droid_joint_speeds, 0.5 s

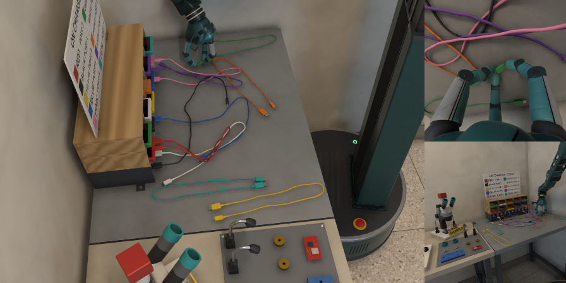R joints 14 44 28 15 -111 19, 502 -67 17, -1 5 -100, 84 -54 -3, 17, tips 0 -9 152, 27 16 155, -8 5 153. Torso joints 709. Base. Camera 245 1081 1058, 13 -61 -78, -99 -14 -6

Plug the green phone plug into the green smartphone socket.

[0.02, -0.13, 0.33, 0.04, -0.18, 0.02, 0.96, 0.000, -0.019, 0.011, 0.000, 0.000, 0.000, -0.010, 0.006, 0.006, 0.000, 0.000, 0.000, 0.000]
